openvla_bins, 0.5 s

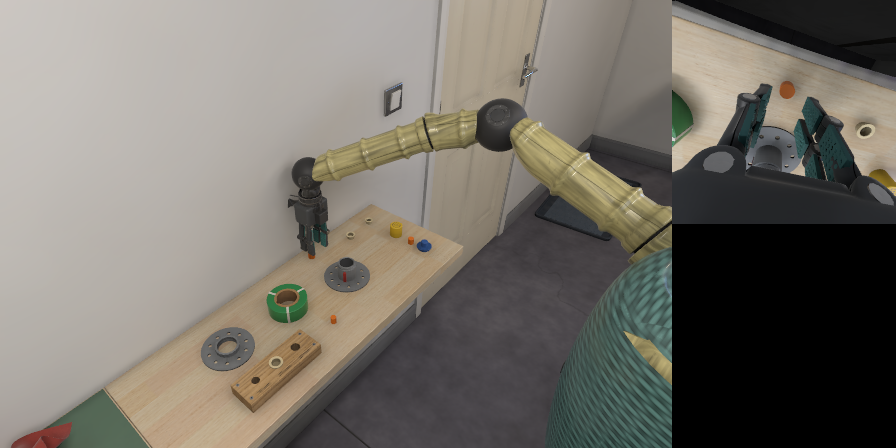R -63 54 1368, 4 80 60, 68 -46 57, 40. Camera 919, -4 -80 -60

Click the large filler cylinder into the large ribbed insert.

128 147 142 128 128 128 68
